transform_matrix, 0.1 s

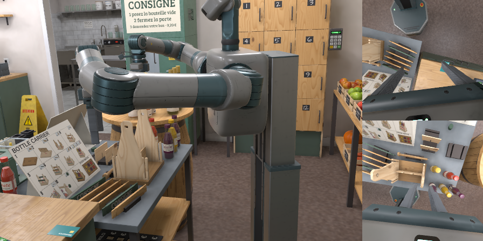R 389 -436 362, 0 0 -100, -35 -94 0, 40. L 544 119 360, 0 0 -100, 0 100 0, 128. Base. Camera 383 1298 724, -10 -96 -28, -99 12 -5
right matrix: 0.937 -0.349 0.000 0.389 -0.349 -0.937 0.001 -0.436 0.000 -0.001 -1.000 0.362; gripper: 0.040
left matrix: -1.000 0.000 -0.002 0.544 0.000 1.000 0.002 0.119 0.002 0.002 -1.000 0.360; gripper: 0.128
base: 0.000 0.000 0.000

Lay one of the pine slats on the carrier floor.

left matrix: -1.000 0.000 -0.001 0.544 0.000 1.000 0.001 0.118 0.001 0.001 -1.000 0.360
base: 0.000 0.002 -0.003
